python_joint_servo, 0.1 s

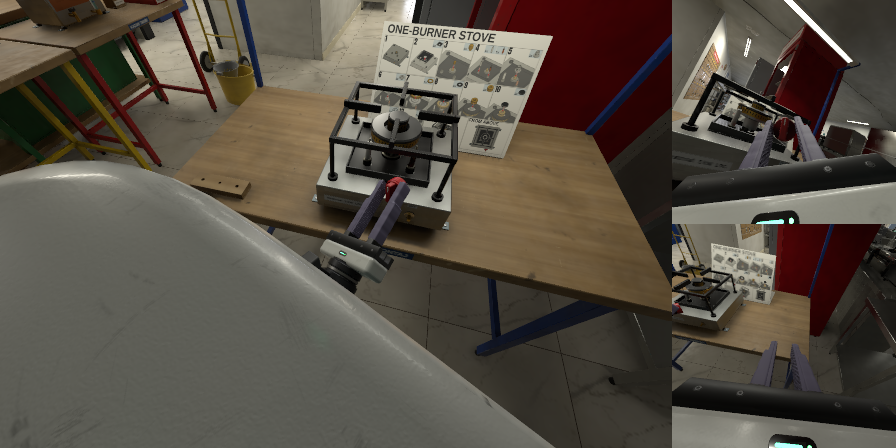R joints 106 102 -84 127 -78 53 -1, 456 -334 1112, 73 39 -56, 47 -88 0, 26. L joints 12 40 -71 118 -88 -80 -46, 451 174 954, 94 9 34, -10 -85 51, 39. Torso joints 340. Base. Camera 127 46 1300, 46 37 -81, 63 -78 0
right.servo_j([1.851, 1.773, -1.466, 2.224, -1.365, 0.926, -0.012])
right.gripper.move(0.026)
left.servo_j([0.205, 0.702, -1.242, 2.054, -1.537, -1.404, -0.798])
left.gripper.move(0.039)
torso.move(0.340)
base.move(0.000, 0.000, 0.000)

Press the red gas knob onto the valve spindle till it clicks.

right.servo_j([1.851, 1.774, -1.467, 2.224, -1.364, 0.925, -0.013])
left.servo_j([0.183, 0.497, -1.231, 1.873, -1.597, -1.525, -0.853])
left.gripper.move(0.029)
